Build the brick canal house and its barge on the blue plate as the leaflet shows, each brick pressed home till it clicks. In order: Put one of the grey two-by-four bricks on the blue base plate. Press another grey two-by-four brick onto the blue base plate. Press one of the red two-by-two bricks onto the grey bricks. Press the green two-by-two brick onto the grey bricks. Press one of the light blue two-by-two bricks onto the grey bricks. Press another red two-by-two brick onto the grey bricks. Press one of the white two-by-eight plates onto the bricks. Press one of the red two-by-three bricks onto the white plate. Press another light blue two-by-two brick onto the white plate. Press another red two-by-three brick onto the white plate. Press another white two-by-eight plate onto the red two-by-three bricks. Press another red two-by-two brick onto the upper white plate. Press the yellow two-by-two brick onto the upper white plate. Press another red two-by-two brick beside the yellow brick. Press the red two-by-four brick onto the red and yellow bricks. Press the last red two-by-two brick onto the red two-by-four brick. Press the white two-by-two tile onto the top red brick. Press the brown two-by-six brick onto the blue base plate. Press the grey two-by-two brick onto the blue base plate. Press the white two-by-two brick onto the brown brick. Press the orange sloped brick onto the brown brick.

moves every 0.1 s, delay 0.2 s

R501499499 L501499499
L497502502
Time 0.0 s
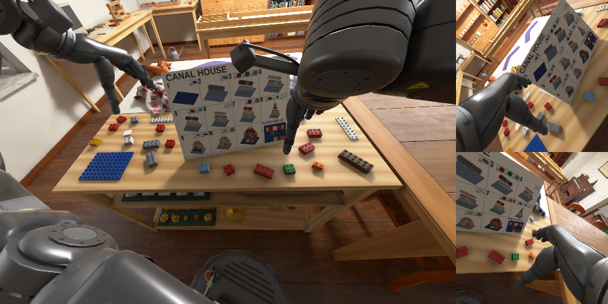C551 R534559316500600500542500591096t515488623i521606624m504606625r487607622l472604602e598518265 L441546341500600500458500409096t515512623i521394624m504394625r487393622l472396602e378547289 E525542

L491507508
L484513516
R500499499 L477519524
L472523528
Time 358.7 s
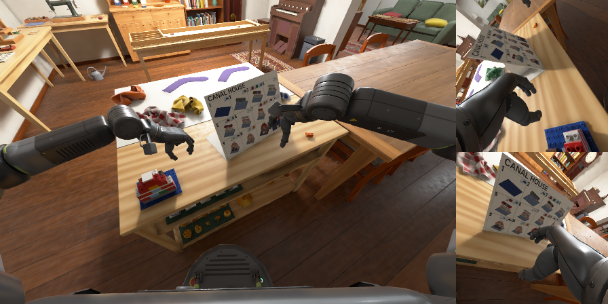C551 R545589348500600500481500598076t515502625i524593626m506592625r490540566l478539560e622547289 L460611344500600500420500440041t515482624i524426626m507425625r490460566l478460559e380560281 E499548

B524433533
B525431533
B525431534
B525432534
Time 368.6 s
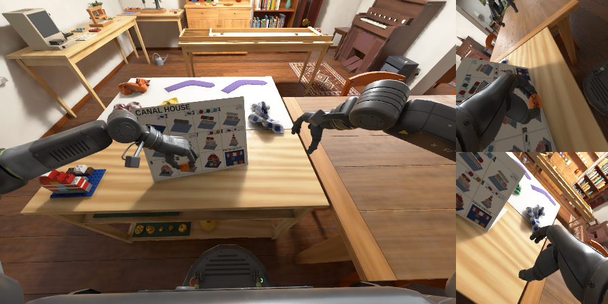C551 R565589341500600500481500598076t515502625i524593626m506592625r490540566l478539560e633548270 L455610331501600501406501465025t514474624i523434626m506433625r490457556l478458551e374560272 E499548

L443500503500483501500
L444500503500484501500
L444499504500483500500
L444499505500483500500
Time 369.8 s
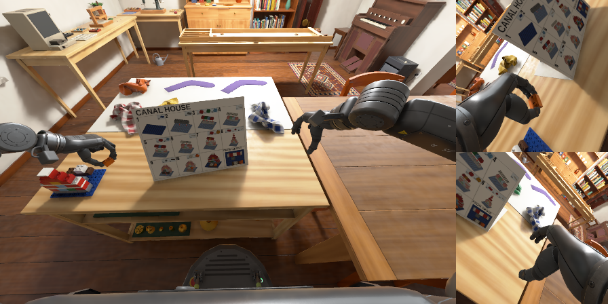C551 R565589341500600500481500598076t515502625i524593626m506592625r490540566l478539560e633548270 L386611338501600501453501412025t514474624i523434626m506433625r490457556l478458551e365552241 E499548

L445499507500484501500
L445500507500483500500
L445501507500483500500
L446507506500483501500
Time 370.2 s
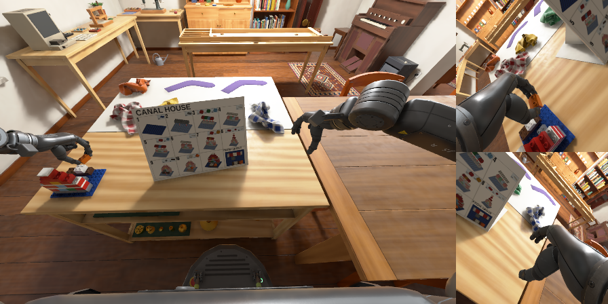C551 R565589341500600500481500598076t515502625i524593626m506592625r490540566l478539560e634548270 L359611341501600500479501402025t514474624i523434626m506433625r490457556l478458551e365552243 E499548

L449516506500484501500
L459530504500487501500e503508521
L471540503500491501500
L485537502
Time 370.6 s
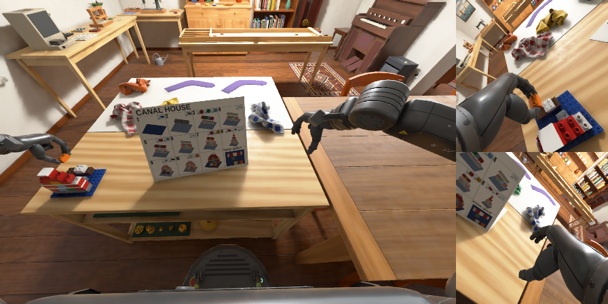C551 R565589341500600500481500598076t515502625i524593626m506592625r490540566l478539560e634548270 L339616343501600501500501400025t514474624i523434626m506433625r490457556l478458551e367556250 E499548

L496529500500499501500
L501516500
L502506500
hold
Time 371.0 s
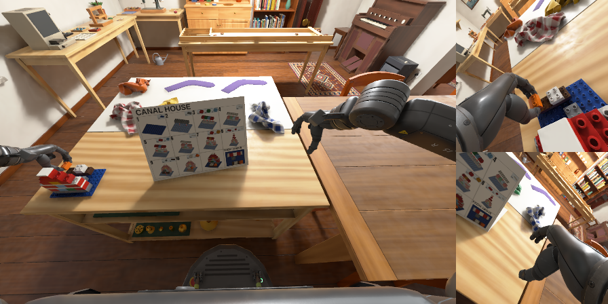C551 R565589341500600500481500598076t515502625i524593626m506592625r490540566l478539560e634548270 L333631344501600500505500400025t514474624i523434626m506433625r490457556l478458551e368560255 E499548

hold
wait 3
L503498500
hold
hold
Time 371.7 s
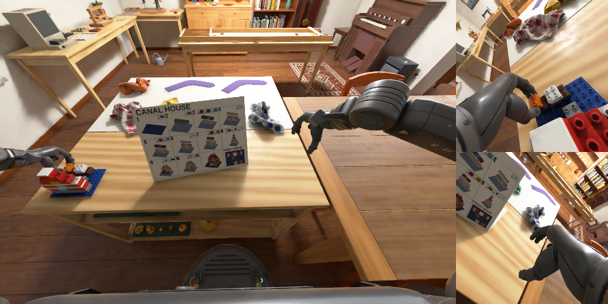C551 R565589341500600500481500598076t515502625i524593626m506592625r490540566l478539560e634548270 L334631344500600500505500400025t514474624i523434626m506433625r490457556l478458551e368560255 E499548

Lt503465486
L501499500
hold
hold
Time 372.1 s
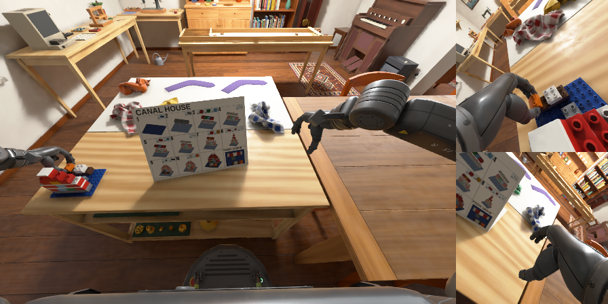C551 R565589341500600500481500598076t515502625i524593626m506592625r490540566l478539560e634548270 L334631344500600500505500400025t514474624i523434626m506433625r490457556l478458551e368560255 E499548

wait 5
L501500499500499500500
L501502498
L501502498499499501500
L501502499
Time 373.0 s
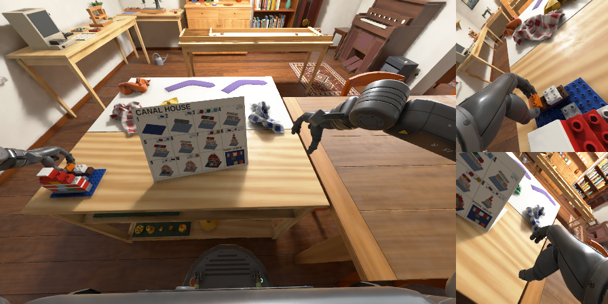C551 R565589341500600500481500598076t515502625i524593626m506592625r490540566l478539560e634548270 L334632344500600500506500400025t514474624i523434626m506433625r490457556l478458551e368560255 E499548

L501502500
L501504500
L501506500
L501510500
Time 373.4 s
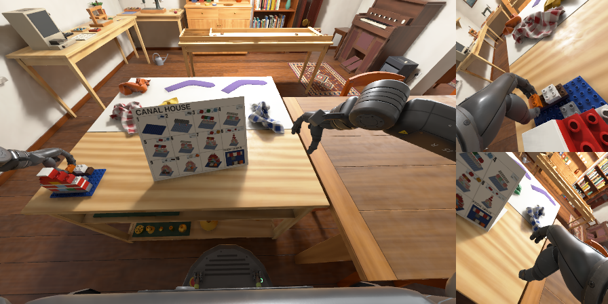C551 R565589341500600500481500598076t515502625i524593626m506592625r490540566l478539560e634548270 L334633344500600500507500400025t514474624i523434626m506433625r490457556l478458551e368560255 E499548

L500512500
L500512500
L501512500
Lt505463485
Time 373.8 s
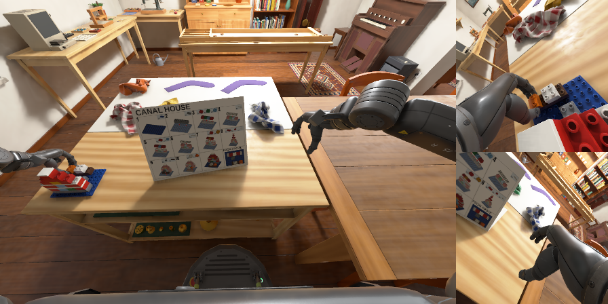C551 R565589341500600500481500598076t515502625i524593626m506592625r490540566l478539560e633548270 L333634344499600501507501400025t514474624i523435626m506434625r490457556l478458551e368561256 E499548

hold
hold
L501506500t502481495i499510497m500509497
L501501500t499500500i500501500m500501500
L500500500t500501500i500499500m500499500
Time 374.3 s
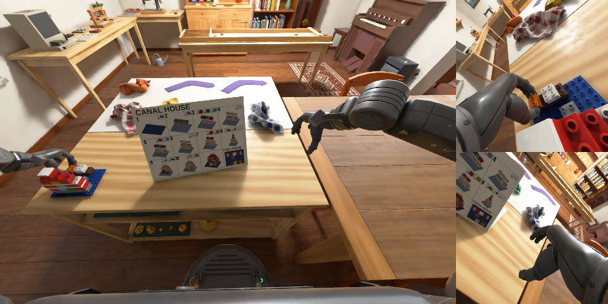C551 R565589341500600500481500598076t515502625i524593626m506592625r490540566l478539560e633548270 L333634344499600501507501400026t514475624i523434626m506434625r490457556l478458551e368561256 E499548

L501498500t500501500i500498500m500498500
L501489499t500501500i500498500m500498500
L502479501t500501500i500497500m500497500
L505469510t501507500i500492500m500492500r500501504l500501503
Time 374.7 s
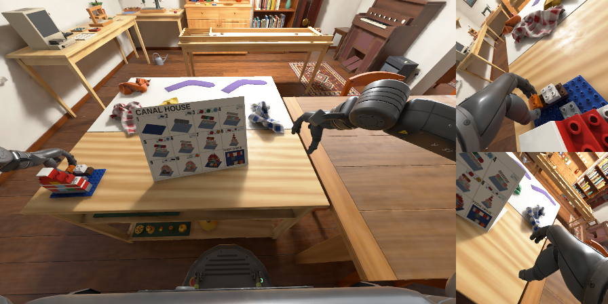C551 R565588341500600500481500598076t515502625i524593626m506592625r490540566l478539560e634548270 L334633344500600499507499400031t514478625i523432626m506432625r490457556l478458551e368560255 E499548

L510465520t501511499i500488499m500487500
L514467531t501514499i500484499m500483500r500502507l501502506
L515472537t501513500i500486500m500486500
L516478538t500508500m500492500r500499503l500500503
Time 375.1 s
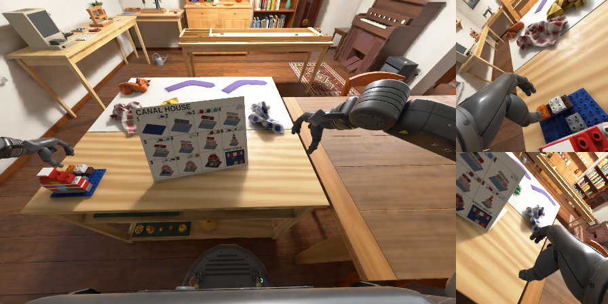C551 R565588341500600500481500598076t515502625i524593626m506592625r490540566l478539560e634548270 L337620351500600500507500400054t515488624i523420625m506418625r490459561l478460554e369558258 E499548

L514482532r500500502l500500502
L510488522t500501500r500500502l500500502e509495521
L506492513r500501502
L503495506
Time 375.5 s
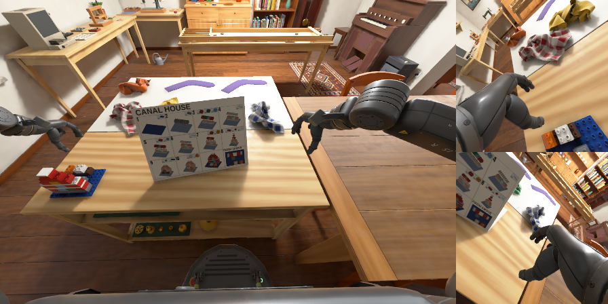C551 R565589340500600500481500598076t515502625i524593626m506592625r490540566l478539560e634548269 L343613365500600499507499400070t515496624i523411626m506410625r490459565l478461558e373557270 E499548

L502497503
hold
hold
hold
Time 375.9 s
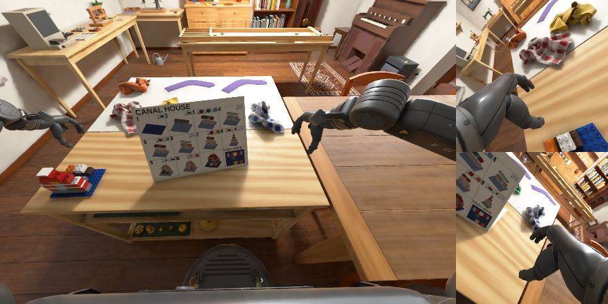C551 R565588341500600500481500598076t515502625i524593626m506592625r490540566l478539560e634548270 L343612367500600499507500400071t515496624i523411626m506410625r490459566l478461559e374556273 E499548

hold
hold
hold
hold
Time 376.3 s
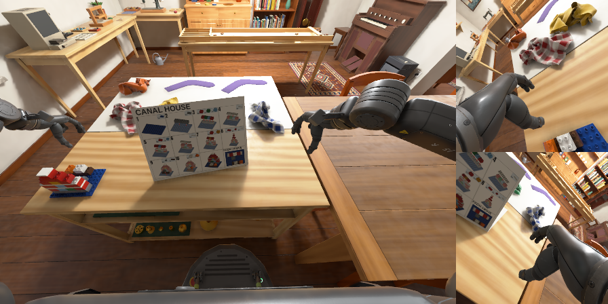C551 R565588341500600500481500598076t515502625i524593626m506592625r490540566l478539560e634548269 L343612367500600500507500400071t515496624i523411626m506410625r490459566l478461559e374557272 E499548

hold
hold
hold
hold
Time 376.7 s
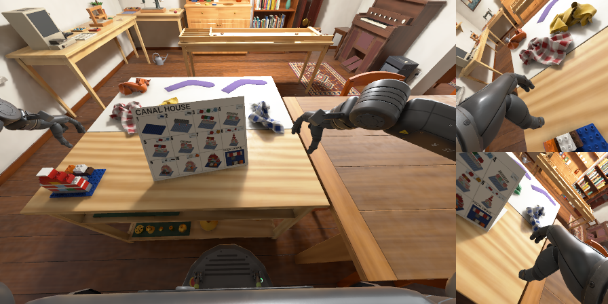C551 R565588341500600500481500598076t515502625i524593626m506592625r490540566l478539560e634548269 L343612367500600500507500400071t515496624i523411626m506410625r490459566l478461559e374557272 E499548

done
